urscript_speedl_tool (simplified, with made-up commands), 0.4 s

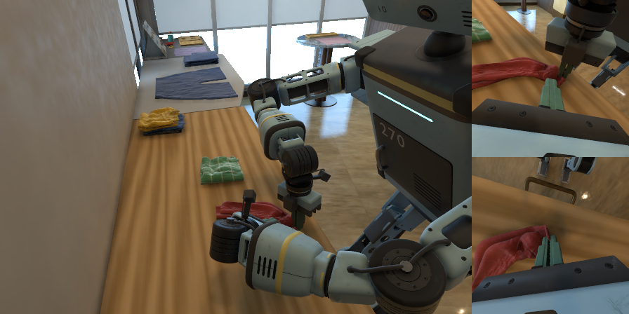R 153 614 584, 5 100 -5, 65 -7 -76, 3. L 74 566 544, 52 50 70, 80 0 -60, 0. Base. Camera 1445, -2 55 84, 100 4 0

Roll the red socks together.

right: speedl(in_tool([-0.001, -0.033, -0.042, -0.47, 0.00, -0.01]), a=5)
right: rq_move(247)
left: speedl(in_tool([0.000, 0.000, 0.000, 0.00, 0.00, 0.00]), a=5)
left: rq_move(248)
set_base([0.000, 0.000, 0.000])
